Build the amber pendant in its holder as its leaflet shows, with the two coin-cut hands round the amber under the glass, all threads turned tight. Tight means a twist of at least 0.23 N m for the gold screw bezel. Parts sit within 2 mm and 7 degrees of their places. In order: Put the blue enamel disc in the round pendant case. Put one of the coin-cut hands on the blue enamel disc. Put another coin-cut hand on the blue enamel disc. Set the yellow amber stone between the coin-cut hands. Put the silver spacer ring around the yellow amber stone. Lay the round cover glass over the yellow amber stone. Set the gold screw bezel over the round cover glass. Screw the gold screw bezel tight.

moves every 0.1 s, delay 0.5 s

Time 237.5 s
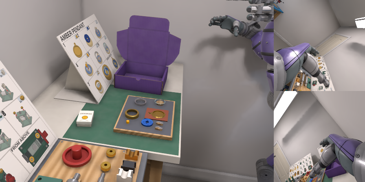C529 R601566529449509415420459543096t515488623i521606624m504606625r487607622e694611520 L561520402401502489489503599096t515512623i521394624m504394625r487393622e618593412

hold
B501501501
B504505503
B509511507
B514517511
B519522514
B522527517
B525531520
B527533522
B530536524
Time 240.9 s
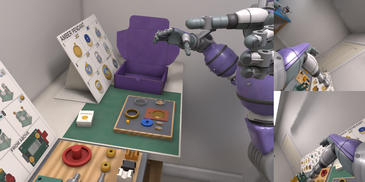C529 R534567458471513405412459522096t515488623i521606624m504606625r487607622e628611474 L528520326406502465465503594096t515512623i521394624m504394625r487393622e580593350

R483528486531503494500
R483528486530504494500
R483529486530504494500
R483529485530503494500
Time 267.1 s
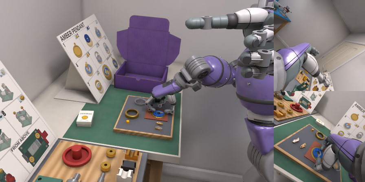C529 R527630446496600499401496511018t517524606i517570608m506543573r490541565e611605489 L528520327406502465465503594096t515512623i521394624m504394625r487393622e580593350

R500496500
R500495500
R500496500
hold
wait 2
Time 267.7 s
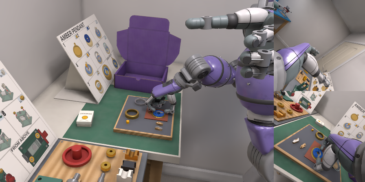C529 R527630446496600499401496511018t517524606i517570608m506543574r490541566e611605489 L528520327406502465465503594096t515512623i521394624m504394625r487393622e580593350

hold
hold
R500499500t500501500i500498499
R500497500t500503500i500497499m500500498r500500498
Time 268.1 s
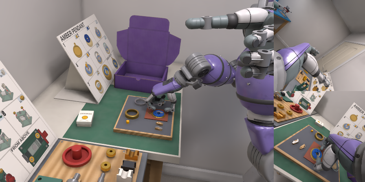C529 R527628446496600499401496511018t517524606i517570608m506543574r490541566e610604489 L528520327406502465465503594096t515512623i521394624m504394625r487393622e580593350

R500495500t500501500i500499500m499500500r501500500
R500494499t500502499i500498499m500500499r500500499
R499492494t500501500i500499500m500500501r500500501
R498490488500501500500i500498500
R496493475t500501500i500498500m500500498r500500498
R495498463501502500500i500500501m500500501r500499500
R494502456501503500500i500501500r500500501
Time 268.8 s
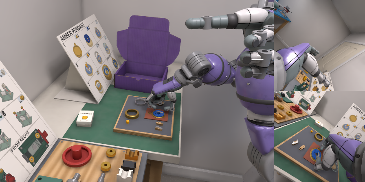C529 R527627446496600499401496511015t517526606i517568608m506543573r490540565e610604489 L528520327406502465465503594096t515512623i521394624m504394625r487393622e580593350

R494504458501503500500t500499500e481499471
R495509468e483495486
R497513481500501500500e491497494
R499510493500501500500e499500497
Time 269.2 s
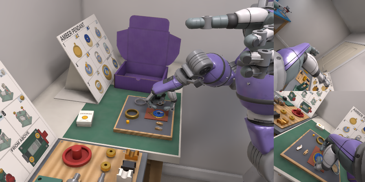C529 R527624438496600499401496512013t517527606i517566607m506543572r490541565e606605484 L528520327406502465465503594096t515512623i521394624m504394625r487393622e580593350

hold
hold
hold
R500500500
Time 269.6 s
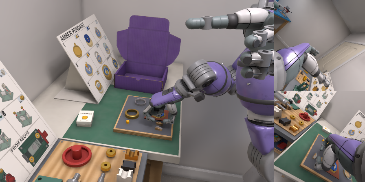C529 R525626423496600501401496515014t517527606i517567608m506543574r490540566e599605472 L527520326406502465465503594096t515512623i521394624m504394625r487393622e580593350

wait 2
R501503500500503500500
R501505500500505500500
R501506500500504500500
R500504500
hold
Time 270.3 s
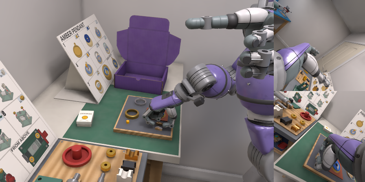C529 R525628422496600501401496516014t517527606i517567608m506543574r490541566e599605472 L528520327406502465465503594096t515512623i521394624m504394625r487393622e580593350

R500501500
hold
hold
Rt500502500i500497500
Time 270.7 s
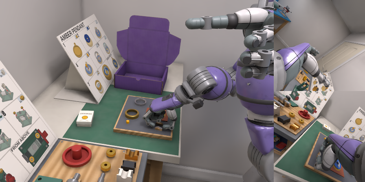C529 R525630422496600501402496521014t517527606i517567608m506543574r490541566e600605470 L528520326406502465465503594096t515512623i521394624m504394625r487393622e580593350

Rt501505500i501495500
hold
Ri500495500
Rt500499499i500498499m500500499r500500499
Rt500500499m500500497r500500497
hold
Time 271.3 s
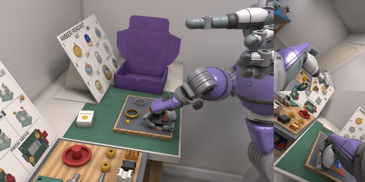C529 R525630422496600501402496521012t517527606i517566608m506543574r490541566e600605470 L528520327406502465465503594096t515512623i521394624m504394625r487393622e580593350

Rt500503499i500498499m500500497r500500497
Rm500500497r500500497
hold
hold
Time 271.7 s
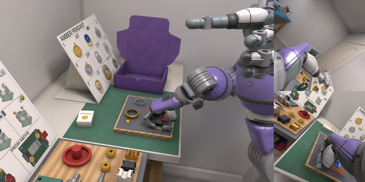C529 R525630422496600501402496521010t517528606i518563608m506543574r490541566e600605470 L528520327406502465465503594096t515512623i521394624m504394625r487393622e580593350

R500499500i501497499
R500498500
R499497500
R499495500
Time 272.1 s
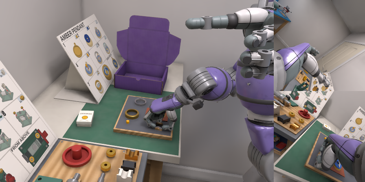C529 R525630422496600501402496521010t517529606i518564608m506543570r490541562e600605470 L528520327406502465465503594096t515512623i521394624m504394625r487393622e580593350

R500489502
R501484504500497500500
R501487507500488500500
R500494509500477500500
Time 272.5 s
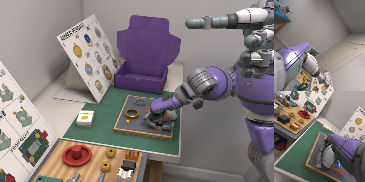C529 R525630422496600501402496521010t517529606i518564608m506543569r490541561e600605470 L528520327406502465465503594096t515512623i521394624m504394625r487393622e580593350

R500498511500465500500e500488546
R501499511500457500500
R501500512499452500500
R500500512499450500500
